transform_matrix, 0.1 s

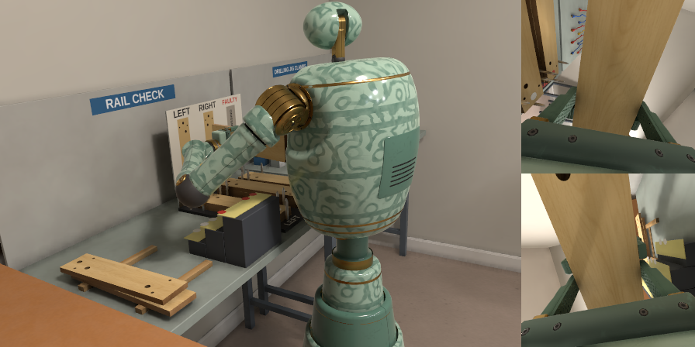R 416 22 266, 1 100 0, 0 0 -100, 91. L 443 30 266, 0 -100 0, 0 0 100, 91. Base. Camera -755 1063 623, 70 -65 -29, -69 -72 -6
right matrix: 1.000 -0.004 0.009 0.416 -0.009 0.003 1.000 0.022 -0.004 -1.000 0.003 0.266; gripper: 0.091
left matrix: 1.000 0.005 -0.004 0.443 -0.004 0.001 -1.000 0.030 -0.005 1.000 0.001 0.266; gripper: 0.091
base: 0.000 0.000 0.000

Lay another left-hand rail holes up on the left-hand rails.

right matrix: 1.000 -0.002 0.009 0.414 -0.009 0.005 1.000 0.021 -0.002 -1.000 0.005 0.268; gripper: 0.081
left matrix: 1.000 0.002 -0.005 0.442 -0.005 0.000 -1.000 0.030 -0.002 1.000 0.000 0.267; gripper: 0.081
base: 0.000 0.000 0.001
